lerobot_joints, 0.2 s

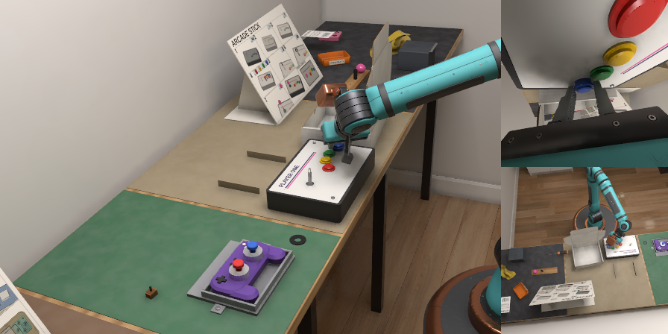R joints -39 -13 123 -47 68 96, 527 179 925, 54 -44 -72, 63 78 0, 31. Base. Camera -313 1335 1680, 62 -61 -49, -73 -68 -8
{"j1.pos": -38.6, "j2.pos": -13.0, "j3.pos": 122.7, "j4.pos": -47.1, "j5.pos": 67.5, "j6.pos": 95.6, "grip.pos": 28, "forward.pos": 0.0, "left.pos": 0.0, "turn_left.pos": 0.0}

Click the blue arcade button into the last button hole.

{"j1.pos": -38.6, "j2.pos": -13.0, "j3.pos": 122.7, "j4.pos": -47.1, "j5.pos": 67.6, "j6.pos": 95.6, "grip.pos": 42, "forward.pos": 0.0, "left.pos": 0.1, "turn_left.pos": 0.0}
